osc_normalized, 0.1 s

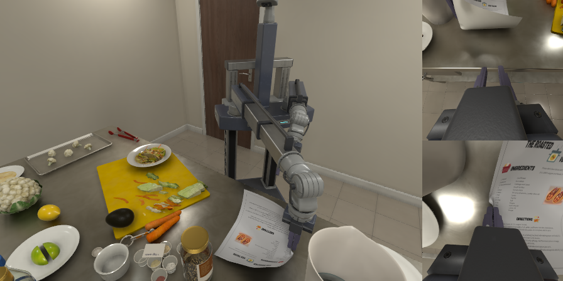R 852 -193 928, 0 0 -100, -64 -77 0, 2. L 593 -123 996, 54 -44 -72, -64 -77 0, 24. Camera 1238 -474 1533, -87 9 -48, 12 99 -3

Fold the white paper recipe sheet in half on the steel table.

[0.000, 0.000, 0.000, 0.000, 0.000, 0.000, 1.00, 0.004, 0.001, 0.011, 0.000, 0.000, 0.000, 0.40]
